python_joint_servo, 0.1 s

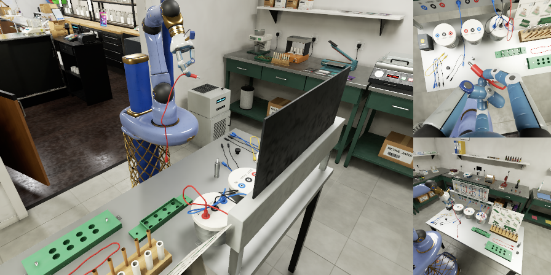R joints 18 -20 -5 100 5 71 106, 390 -125 488, 50 -10 -86, -57 -78 -24, 17, tips 0 28 102, 10 5 144, -8 5 144. Torso joints 581. Base. Camera 1103 -832 794, -56 65 -51, 75 66 2
arm.servo_j([0.318, -0.356, -0.087, 1.738, 0.083, 1.241, 1.845])
arm.gripper.move(0.017)
arm.move_thumb(0.000, 0.028, 0.102)
arm.move_index(0.010, 0.005, 0.144)
arm.move_middle(-0.008, 0.005, 0.144)
torso.move(0.581)
base.move(0.000, 0.000, 0.000)

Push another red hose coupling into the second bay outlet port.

arm.servo_j([0.363, -0.343, -0.194, 1.772, 0.244, 1.143, 1.945])
arm.gripper.move(0.001)
arm.move_thumb(0.000, 0.028, 0.103)
arm.move_index(0.000, 0.003, 0.139)
arm.move_middle(0.001, 0.004, 0.140)
